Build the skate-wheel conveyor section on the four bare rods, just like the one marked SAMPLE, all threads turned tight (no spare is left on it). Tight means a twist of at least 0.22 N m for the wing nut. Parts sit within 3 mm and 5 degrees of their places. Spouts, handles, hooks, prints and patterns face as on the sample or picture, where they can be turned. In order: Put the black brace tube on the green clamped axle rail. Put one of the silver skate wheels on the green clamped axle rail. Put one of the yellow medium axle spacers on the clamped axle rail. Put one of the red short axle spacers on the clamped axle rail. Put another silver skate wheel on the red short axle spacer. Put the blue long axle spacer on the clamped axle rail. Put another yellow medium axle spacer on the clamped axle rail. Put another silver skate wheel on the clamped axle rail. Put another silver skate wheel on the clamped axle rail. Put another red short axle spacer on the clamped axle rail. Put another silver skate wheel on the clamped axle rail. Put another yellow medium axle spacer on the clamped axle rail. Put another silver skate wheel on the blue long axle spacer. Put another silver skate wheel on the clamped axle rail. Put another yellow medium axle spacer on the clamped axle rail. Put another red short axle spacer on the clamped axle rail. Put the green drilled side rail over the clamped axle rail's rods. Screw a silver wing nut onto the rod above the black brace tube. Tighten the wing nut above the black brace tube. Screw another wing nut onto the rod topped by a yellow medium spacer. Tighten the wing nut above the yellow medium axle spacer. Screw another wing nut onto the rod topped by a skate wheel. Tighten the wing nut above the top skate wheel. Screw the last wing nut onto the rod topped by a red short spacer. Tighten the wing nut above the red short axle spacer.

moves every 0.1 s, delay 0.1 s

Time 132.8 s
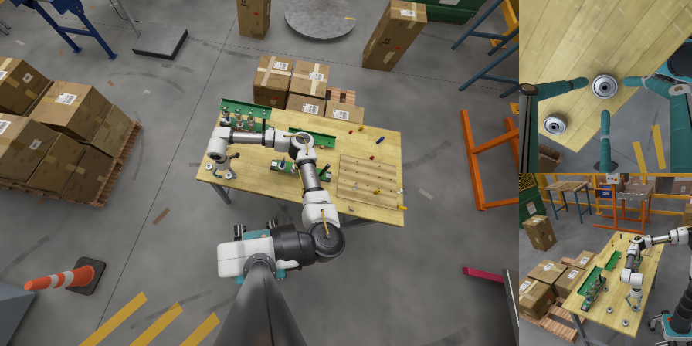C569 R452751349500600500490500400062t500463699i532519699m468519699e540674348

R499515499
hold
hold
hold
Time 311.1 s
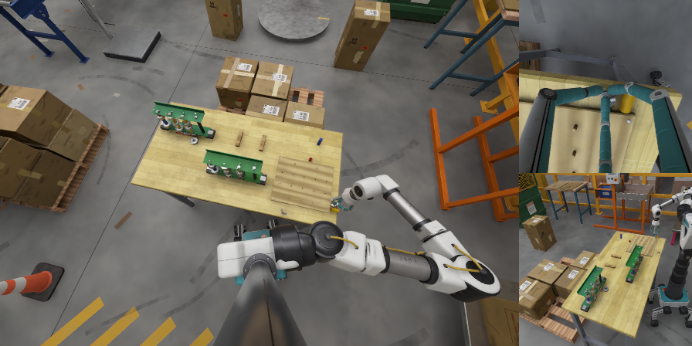C569 R604755306500600500442500419009t500489699i509505699m490506699e636647231

R499488500t500504499m508496497
R499490500t500504499
R499493499i496500499m506496498
Ri495500499
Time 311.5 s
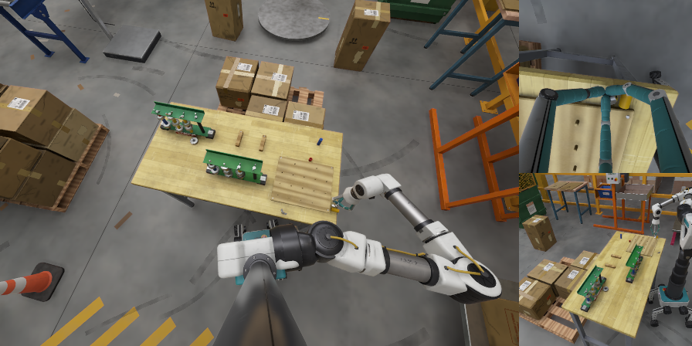C569 R604752307500600500442500419003t500492697i507503698m493505698e636646230

Rm507495497
Ri495500499
hold
Rm508495497
R499496500m508495496
R499490500e499501494
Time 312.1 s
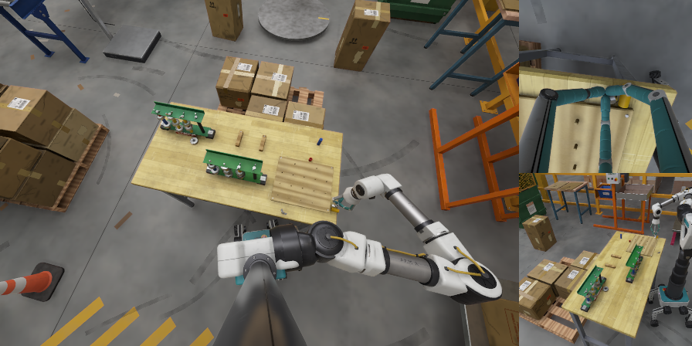C569 R604751306500600500442500419003t500492697i506503698m492504698e635646229

R496486501e499503495
R492483504m508494496
R484486508i494501499
R475490513m509494496
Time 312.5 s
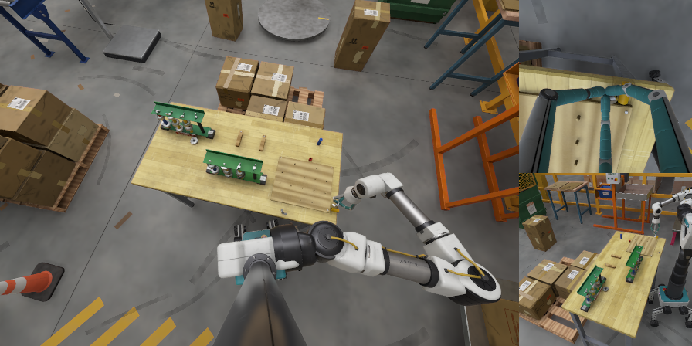C569 R603749307500600500442500419003t500492697i506503698m493504698e635647229

R467495517
R462498519
R460499520
R459499520
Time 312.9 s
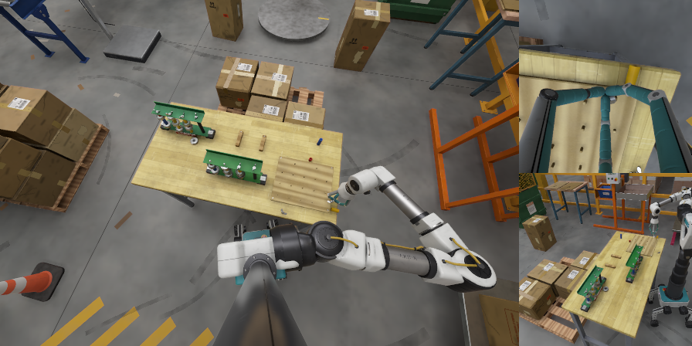C569 R595746311500600500442500419003t500492697i506503698m492504698e637648237

R464501517i495502499
R472506513
R482511508
R490513504
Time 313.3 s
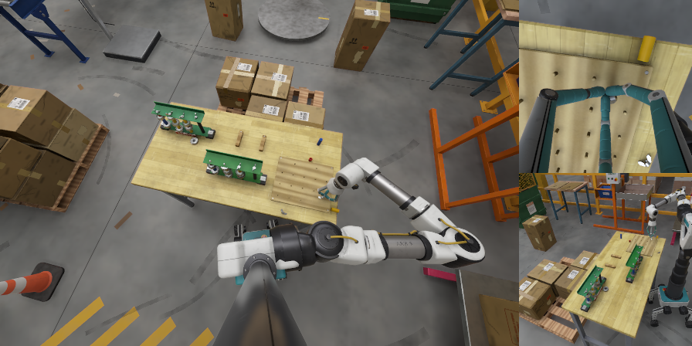C569 R584747317500600500442500419003t500492697i506503698m492504698e639651252

R495512501
R498510500
R499507499m510494495
R499504499m510493495
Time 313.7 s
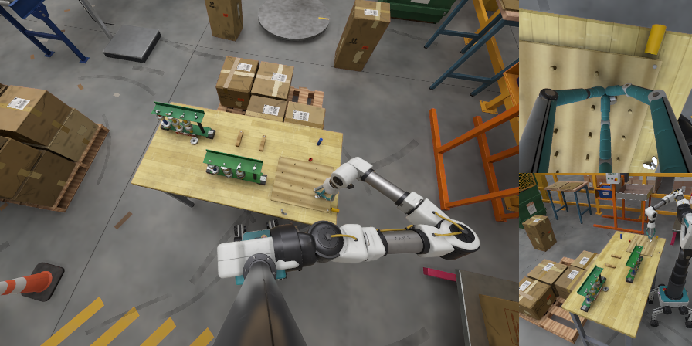C569 R581751318500600500442500419003t500492697i506503698m492504698e639652256

Rt500501500m511493495
Rt500503499i493497497m507496497
hold
hold
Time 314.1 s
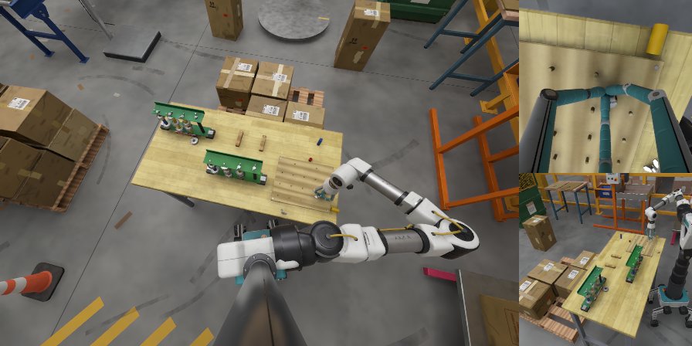C569 R582752318500600500442500419002t500493697i507502698m493504698e639652257

R499499499t500501500i495499498m505497498
Rt500496501i500503500m500501500
Rt500490502i507506501m494504501
Rt500489502i509507502m492505501
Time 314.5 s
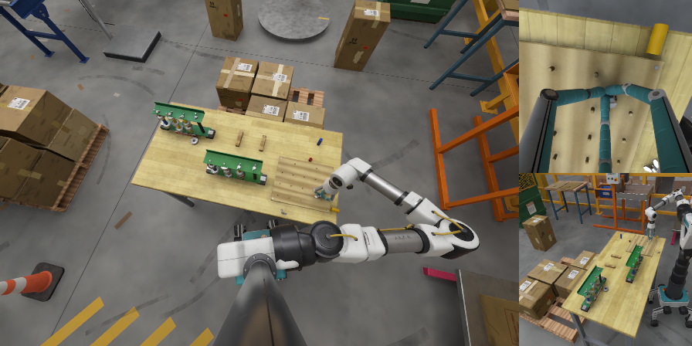C569 R582752318500600500442500419003t500493697i507502698m493504698e639652257

Rm492505501
Rm496502501
R499497499
R499493499
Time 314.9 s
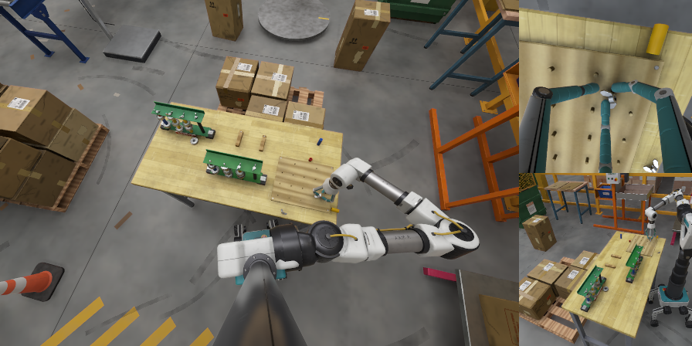C569 R582752318500600500442500419023t500482699i516509699m484509699e639652257

R498488498
R496484497
R494482495
R491482494e500502493
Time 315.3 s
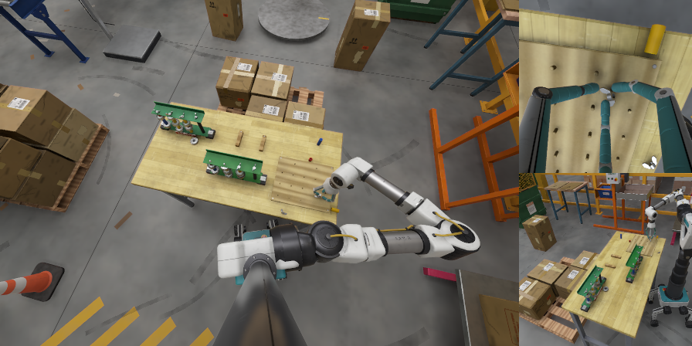C569 R581750318500600500442500419024t500482699i516509699m484509700e639651256

R492485494
hold
R497495497
hold
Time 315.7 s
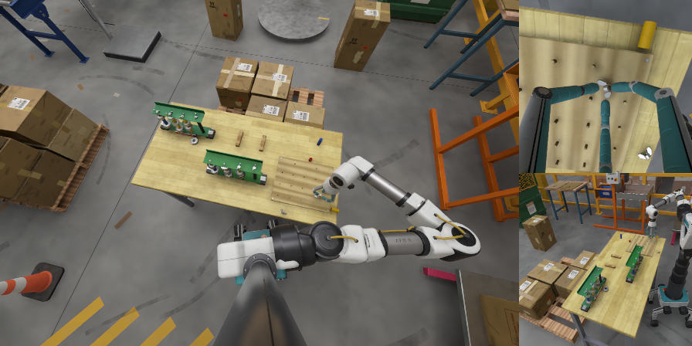C569 R579746317500600500442500419024t500482699i516509699m484509700e639652255

hold
hold
R498498500500495500500t500503500i497499500m503498500
R498498500500489500500t500505500i496498500m505497500
R498498499500479500500i496498500m505497500
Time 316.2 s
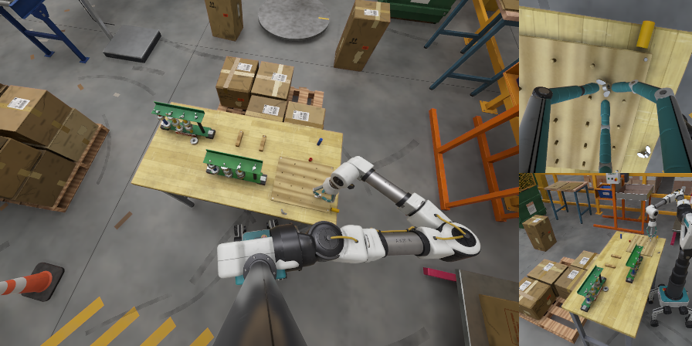C569 R579745316500600500443500418023t500483699i515509700m484509700e639652254

R498498499500469500500t500505500i496498500m505497500
R498498498500460500500t500505500i496498500m505497500
R498497498500454500500t500505500i496498500m505497500
R498497498500450500500t500505500i496497500m505497500
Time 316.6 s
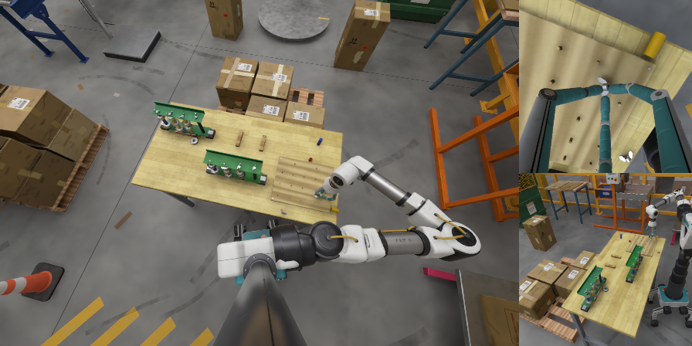C569 R579745316500600500467500405009t500490699i510506700m491505700e639651255

R498497498501449500500t500505500i496497500m505497500e500501493
R498497498501448500500t500505500i496497500
R498497498500448499500t500501500i498499500m503499499
R498497498500448499500t500506498i493496497m508495496
